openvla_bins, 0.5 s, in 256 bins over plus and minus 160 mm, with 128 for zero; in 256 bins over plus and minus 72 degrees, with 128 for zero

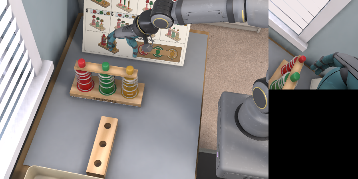R -35 -122 1058, -5 56 83, -92 -35 18, 66, tips 12 0 104, 20 79 105, 5 79 105. Base. Camera 1848, 2 -56 -83

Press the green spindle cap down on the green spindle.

done
